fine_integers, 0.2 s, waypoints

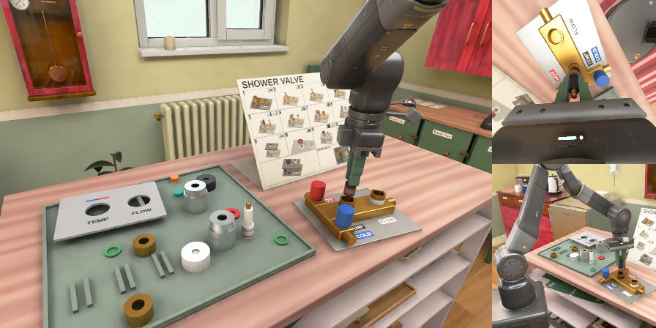R 532 27 111, 0 0 -100, -100 3 0, 16. Base. Camera -36 252 418, 89 1 -45, 3 -100 3
53208,2671,11063,21881,-22524,31,1626,0,0,0

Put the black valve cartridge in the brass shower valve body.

53190,2660,10522,21808,-22594,103,11,38,4,8
